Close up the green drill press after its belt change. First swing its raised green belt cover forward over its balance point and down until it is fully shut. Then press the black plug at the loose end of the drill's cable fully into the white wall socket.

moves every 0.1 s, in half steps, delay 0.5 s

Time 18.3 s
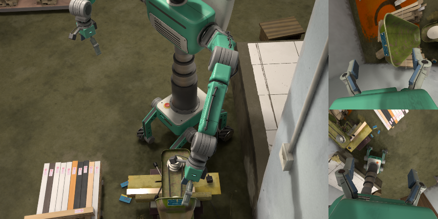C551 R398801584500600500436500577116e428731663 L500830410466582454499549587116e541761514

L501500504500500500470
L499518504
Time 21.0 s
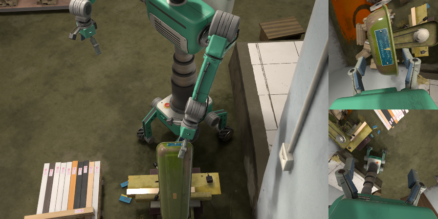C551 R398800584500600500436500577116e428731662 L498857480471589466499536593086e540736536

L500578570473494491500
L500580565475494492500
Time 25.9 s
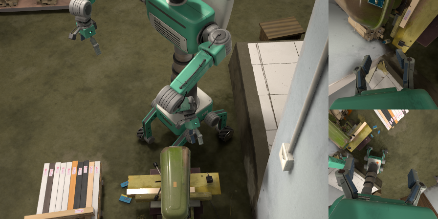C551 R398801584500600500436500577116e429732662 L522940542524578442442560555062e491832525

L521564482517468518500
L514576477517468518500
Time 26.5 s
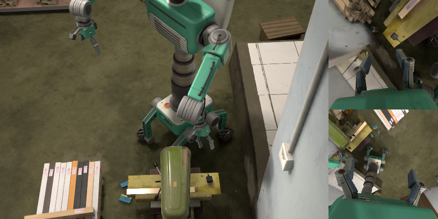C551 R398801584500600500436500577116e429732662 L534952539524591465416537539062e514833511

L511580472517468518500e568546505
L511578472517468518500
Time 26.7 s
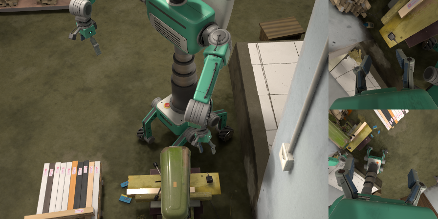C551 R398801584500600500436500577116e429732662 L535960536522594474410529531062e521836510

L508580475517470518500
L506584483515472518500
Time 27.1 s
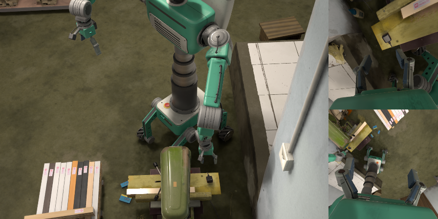C551 R398801584500600500436500577116e429732662 L537978531514598490402515512062e534844510

L499552504506490508500
L499526504
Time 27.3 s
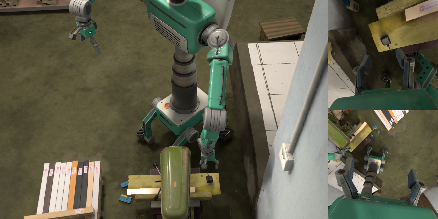C551 R398800584500600500436500577116e429731662 L538986528509600497400509502062e539850512

L499508502499498502500
hold
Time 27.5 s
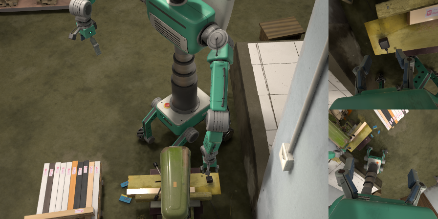C551 R398801584500600500436500577116e428731662 L539996526504600502400504493062e542857516

hold
L501510498499500502500
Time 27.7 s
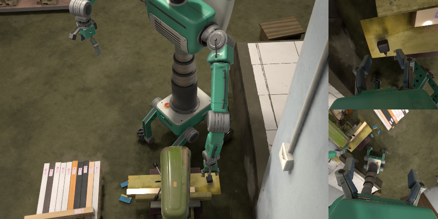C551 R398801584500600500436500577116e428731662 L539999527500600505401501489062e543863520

L501524496501500503500
L501536498501500503500
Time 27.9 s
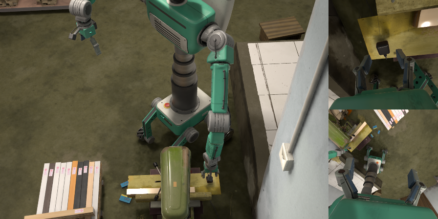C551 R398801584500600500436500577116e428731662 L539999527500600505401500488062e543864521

L498538499
L499532504499500502500
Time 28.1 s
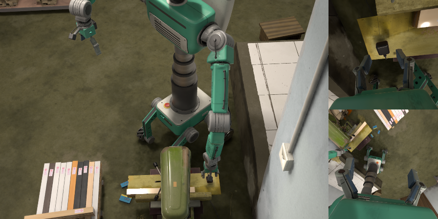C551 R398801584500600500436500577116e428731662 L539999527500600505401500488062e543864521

L499522504
L501510503
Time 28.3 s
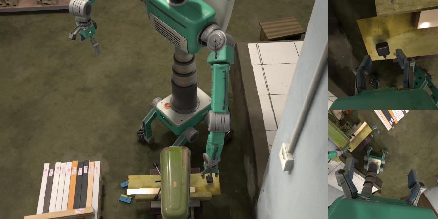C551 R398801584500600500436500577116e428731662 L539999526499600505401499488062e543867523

hold
hold
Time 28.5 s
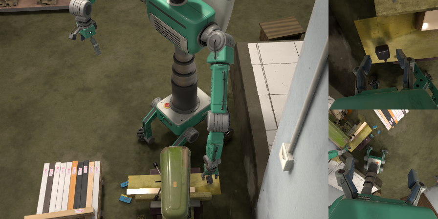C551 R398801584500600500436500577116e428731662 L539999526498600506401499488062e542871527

hold
L500496500500500500460
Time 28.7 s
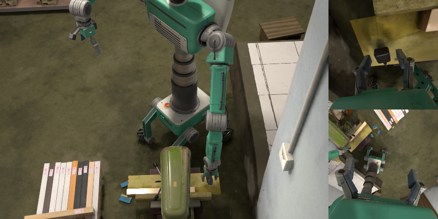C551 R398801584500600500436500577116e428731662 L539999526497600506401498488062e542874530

L500496500500500500460
L499496502500500500460
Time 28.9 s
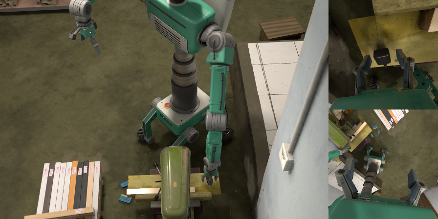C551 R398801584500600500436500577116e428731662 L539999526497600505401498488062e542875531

L501496503500500500460
L499496502500500500460
L499496502500500500490
L499496502500500500490
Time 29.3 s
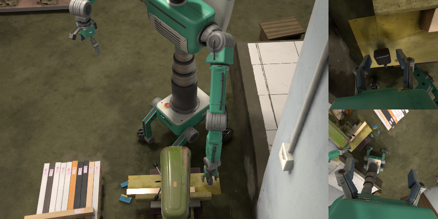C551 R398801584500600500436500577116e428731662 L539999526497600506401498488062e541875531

L501496503500500500490
hold
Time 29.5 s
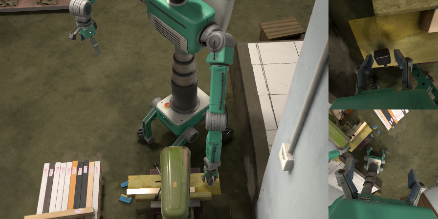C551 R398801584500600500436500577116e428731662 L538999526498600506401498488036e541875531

hold
hold
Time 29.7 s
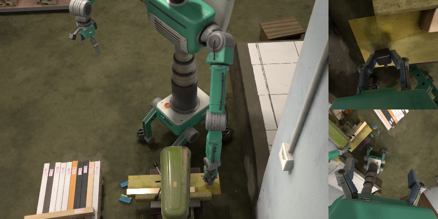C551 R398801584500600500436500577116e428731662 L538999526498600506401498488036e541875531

hold
L502478501498498499500
L502456501497496497500
L501430498497496497500
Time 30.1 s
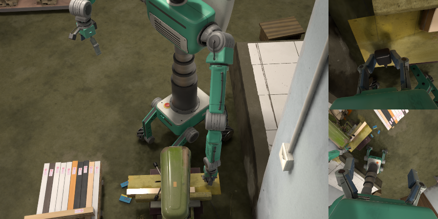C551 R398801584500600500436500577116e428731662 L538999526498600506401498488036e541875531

L500414500497494497500
L503398499496492494500
L504390495494490492500
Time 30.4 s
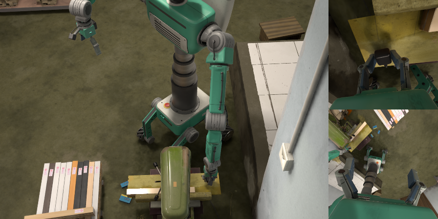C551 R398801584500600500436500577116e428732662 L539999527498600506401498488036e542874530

L512388483491488489500e509408446
L518390470488484486500e511408455
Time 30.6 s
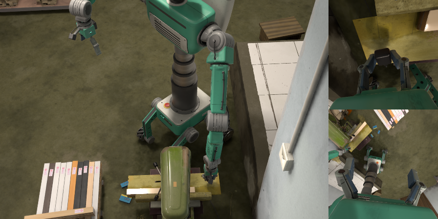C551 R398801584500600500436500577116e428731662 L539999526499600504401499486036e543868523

L523394461487480483500e506410462
L525398456485476480500e502412469
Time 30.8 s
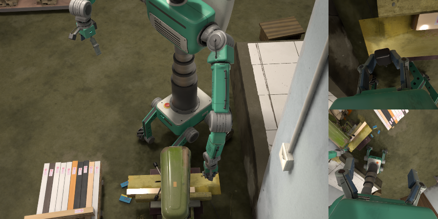C551 R398801584500600500436500577116e428731662 L539997526500600502401501484036e546859516

L526398452483476480500e500414475
L527398450483476480500e502414480
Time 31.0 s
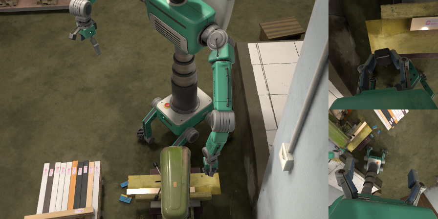C551 R398801584500600500436500577116e428731662 L539986524504600499402503480036e548848510

L529398451483476480500e505418485
L530396449482476479500e512420489
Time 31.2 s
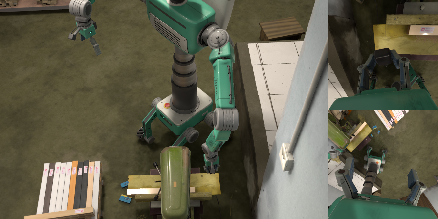C551 R398801584500600500436500577116e428731662 L541975521509599495404507473036e549839506

L528396448482476477500e511420493
L527396450482476477500
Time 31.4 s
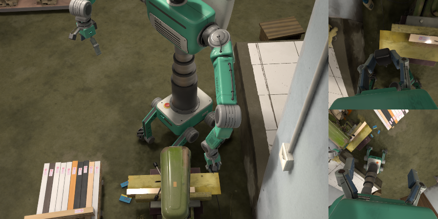C551 R398801584500600501436500577116e428732662 L544965516516598491407512465036e550830504

L527396450482476479500
L529398451482476479500
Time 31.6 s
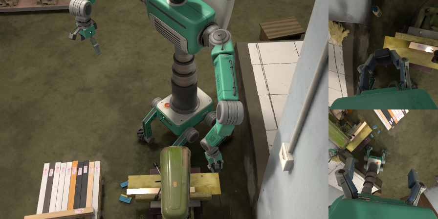C551 R398801584500600500436500577116e428732662 L547955511523596488411516456036e552821502

L527396450483476480500
L528394448483476480500
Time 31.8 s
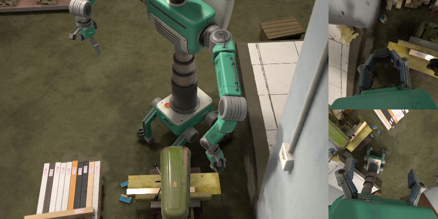C551 R398801584500600501436500577116e428732662 L549945506531594484416519448036e554813501

L527394450482476479500
L527396450482476477500e504442512
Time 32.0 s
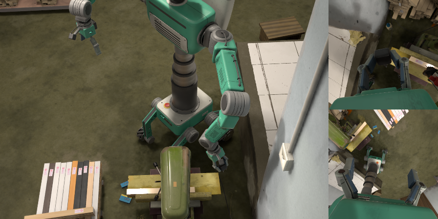C551 R398801584500600500436500577116e428731662 L552935501539590482422521441036e556805501

L527394450482474477500
L528394448482474479500
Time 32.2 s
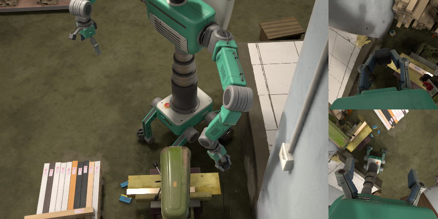C551 R398801584500600500436500577116e428731662 L555925496546587480429522433036e558798502

L525394449482476479500
L526394452482476479500
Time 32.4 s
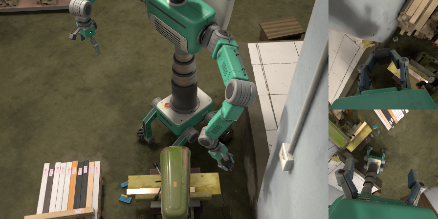C551 R398801584500600500436500577116e428731662 L557915491553582480436523427036e560790503

L526392452482476479500
L526394454483476480500
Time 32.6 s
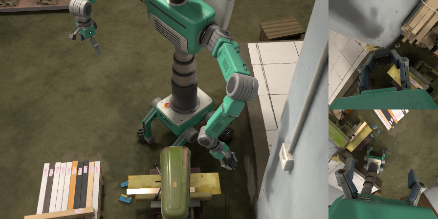C551 R398801584500600501436500577116e428731662 L560905487560577480445523420036e561785505

L524394453483476480500
L524396453483478480500
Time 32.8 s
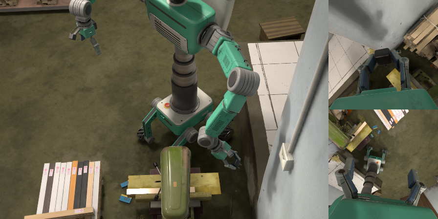C551 R398801584500600500436500577116e428731662 L563894481567572481453521414036e561779507

L526396454483478480500
L528396454483478480500
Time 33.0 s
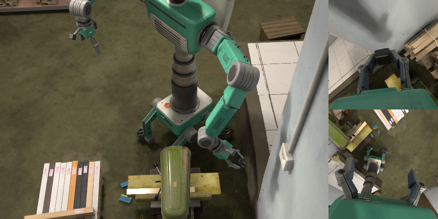C551 R398801584500600500436500577116e428731662 L565884476573566483462519410036e560773509

L533402456483478480500
L543408457483478480500
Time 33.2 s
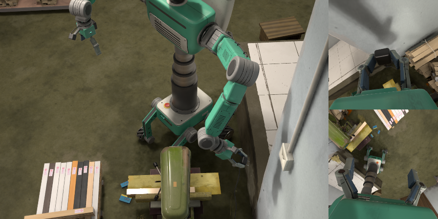C551 R398801584500600500436500577116e428731662 L568874471579560486471516406036e559769511

L555426461487482483500
L559442467489486488500
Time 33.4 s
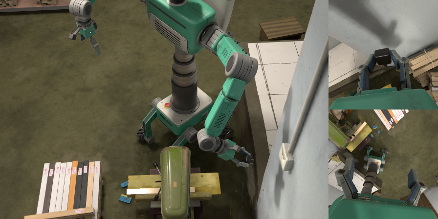C551 R398801584500600500436500577116e428731662 L570863466584554489480513403036e558765512

L552460477492492491500
L540470486494494494500
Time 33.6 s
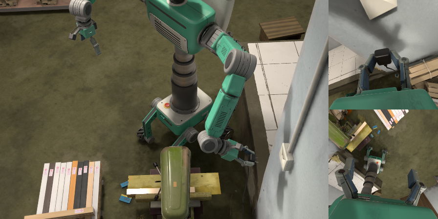C551 R398801584500600500436500577116e428731662 L574853461588548493488508401036e556763513

L521482492
hold
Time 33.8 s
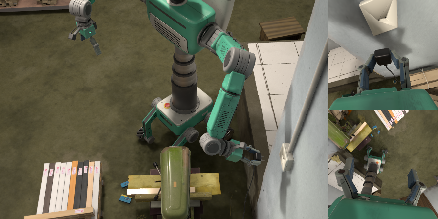C551 R398801584500600500436500577116e428731663 L579846457591542498496504400036e556762514

hold
hold
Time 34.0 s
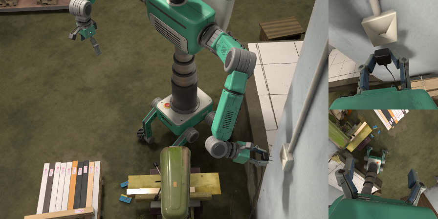C551 R398801584500600500436500577116e428731663 L585842454592539500500501400036e558762514

hold
hold
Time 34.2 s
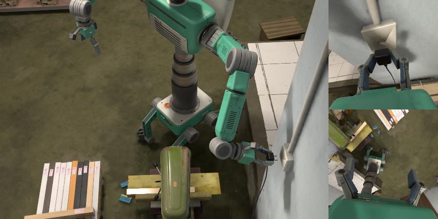C551 R398801584500600500436500577116e428731663 L588840453592538501501500400036e558763514

L500494506
hold
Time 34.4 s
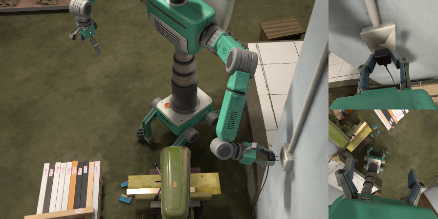C551 R398801584500600500436500577116e428731663 L588840453593538501501500400036e558763514

hold
hold
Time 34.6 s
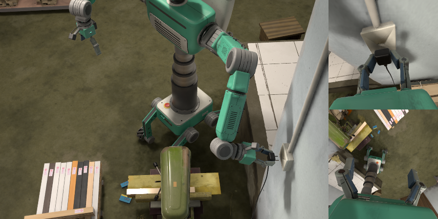C551 R398801584500600500436500577116e428731663 L587840453593538501501500400036e558763514

hold
hold
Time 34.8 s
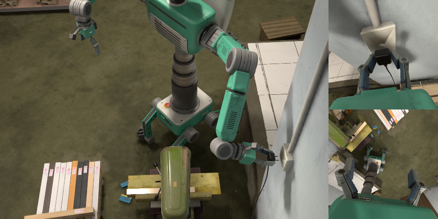C551 R398801584500600500436500577116e428731663 L587840453592538501501500400036e558762514

hold
hold
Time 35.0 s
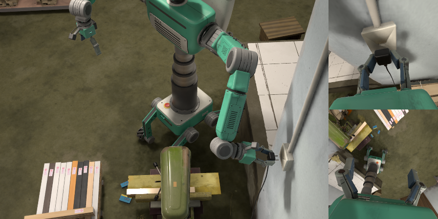C551 R398801584500600500436500577116e428731663 L587840453592538501501500400036e558762514

L505492504498500493500
L509490503496498488500
L514490502
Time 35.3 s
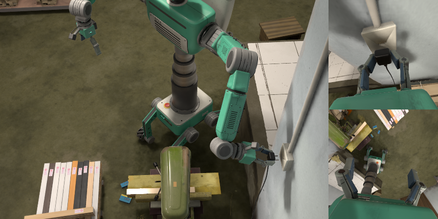C551 R398801584500600500436500577116e428731663 L587840453592538501501500400036e558762514

L514494502
L515496505
L515496505
L516494503
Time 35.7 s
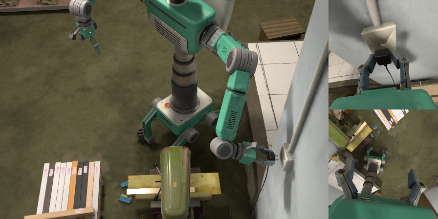C551 R398801584500600500436500577116e428731663 L588840453594535501501499400036e557763513

L514494502
L511496504
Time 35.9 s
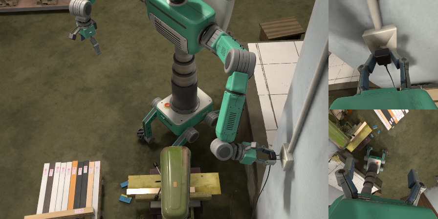C551 R398801584500600500436500577116e428731663 L589839453594533501502498400036e557763513

hold
hold
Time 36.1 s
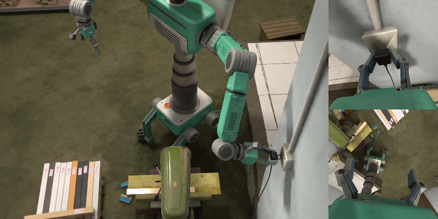C551 R398801584500600500436500577116e428731663 L591839453594533501502498400036e558763514

hold
L516496503
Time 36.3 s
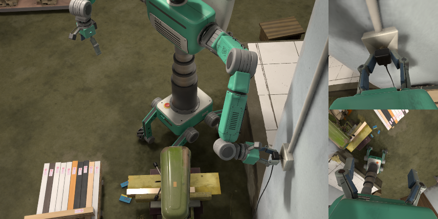C551 R398801584500600500436500577116e428731663 L592839453594533501501498400036e559763514

L526496504
L534496505
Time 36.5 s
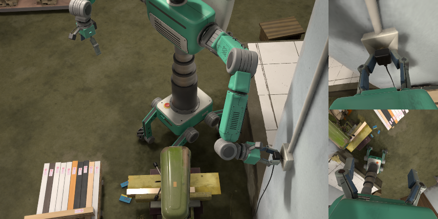C551 R397801584500600500436500577116e428731663 L592839453594533501501498400036e559763514

L537498504
L541498503
L547498503
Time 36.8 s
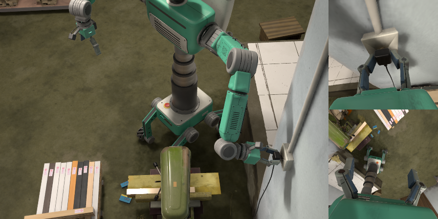C551 R397801584500600500436500577116e428731663 L593839453594533501501498400036e559763514

L545498504499500496500
L539498504
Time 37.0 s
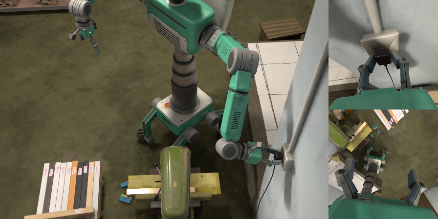C551 R397801584500600500436500577116e428731663 L594839453594534501501498400036e560762514

L520498504
L507498504
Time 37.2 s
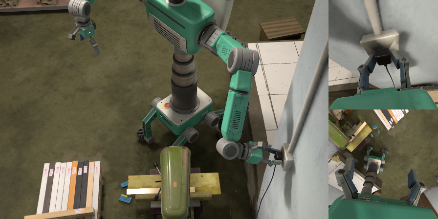C551 R396801584501600500437500577116e429731663 L594839453594535500501498400036e561762514

L505498504
hold
